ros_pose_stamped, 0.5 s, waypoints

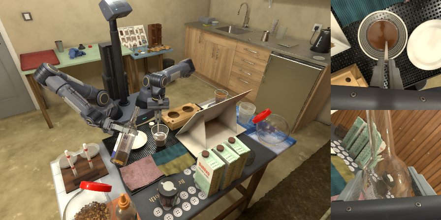R 541 -189 192, 87 49 0, 35 -62 71, 74. L 475 -5 144, 8 -8 -99, -50 -87 3, 5. Base. Camera 1172 -428 782, -68 46 -58, 56 83 0
right_pose: {position: {x: 0.5409, y: -0.1891, z: 0.1925}, orientation: {x: 0.565, y: 0.428, z: 0.699, w: 0.098}}
right_gripper: {position: 0.0736}
left_pose: {position: {x: 0.4754, y: -0.0053, z: 0.1441}, orientation: {x: 0.965, y: -0.255, z: 0.049, w: 0.027}}
left_gripper: {position: 0.0055}
base: {forward: 0.0000, left: 0.0000, turn_left: 0.000}

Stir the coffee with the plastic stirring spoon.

right_pose: {position: {x: 0.5409, y: -0.1893, z: 0.1933}, orientation: {x: 0.563, y: 0.429, z: 0.699, w: 0.101}}
right_gripper: {position: 0.0636}
left_pose: {position: {x: 0.4827, y: -0.0014, z: 0.1366}, orientation: {x: 0.960, y: -0.247, z: 0.125, w: 0.033}}
left_gripper: {position: 0.0002}
base: {forward: 0.0001, left: 0.0001, turn_left: 0.000}
